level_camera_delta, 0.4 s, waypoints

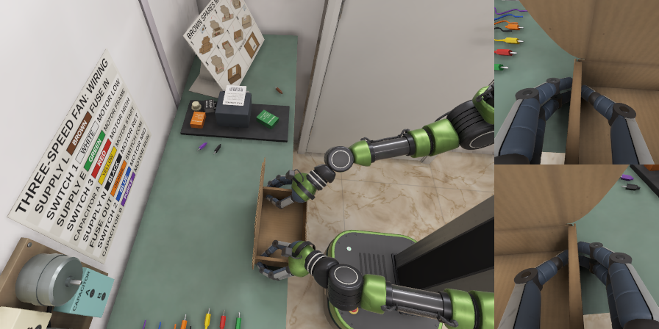R 45 820 398, -81 58 13, 14 -4 99, 5, tips 0 -14 144, 12 8 146, -12 7 146. L 18 820 187, -82 56 7, 12 5 99, 5, tips 0 11 144, 12 -12 145, -12 -10 147. Base. Camera 1706, -3 85 53, 100 4 0

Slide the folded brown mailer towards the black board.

R504510499500498503495t500507498i500493497m500492497 L502524501499501502495t500493497i500501500m500510496 B500500500
